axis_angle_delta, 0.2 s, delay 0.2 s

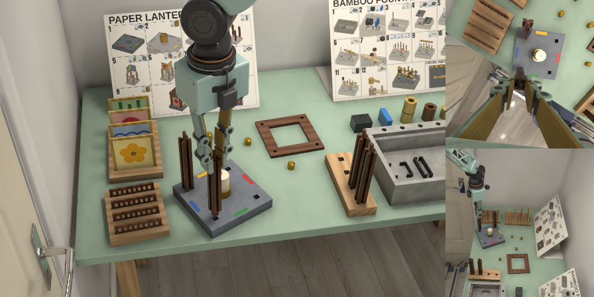R 661 -312 217, 0 0 -100, -90 -43 0, 21. Base. Camera 774 563 1019, -11 -74 -66, -99 16 -1

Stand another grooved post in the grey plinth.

position: 0.0 0.0 -0.5; gripper: 0.0
base: 0.0 0.0 0.0
